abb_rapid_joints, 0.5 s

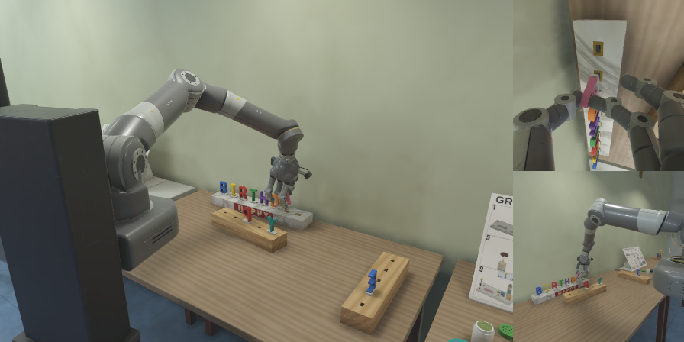R joints -15 70 -52 76 -82 -69 -25, 774 -128 116, 27 15 -95, -94 25 -23, 6, tips 0 -33 177, 30 39 178, 0 -4 169, -30 38 178. Torso joints 853. Camera -528 -602 680, 86 39 -32, 41 -91 -2
MoveAbsJ [-14.7,70.2,-52.4,76.0,-82.4,-68.7,-24.7], vmax, fine, tool0;
g_MoveTo 5.7;
Set_thumb [0.0,-33.3,176.9];
Set_index [30.3,38.6,177.9];
Set_middle [0.0,-4.3,168.8];
Set_ring [-30.3,38.4,177.9];
Set_torso [852.9];

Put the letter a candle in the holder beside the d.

MoveAbsJ [-14.5,71.1,-52.0,75.6,-82.0,-68.0,-25.1], vmax, fine, tool0;
g_MoveTo 0.0;
Set_thumb [0.0,-21.5,173.9];
Set_index [30.3,39.3,178.3];
Set_middle [0.0,-15.7,161.6];
Set_ring [-30.3,38.8,178.3];
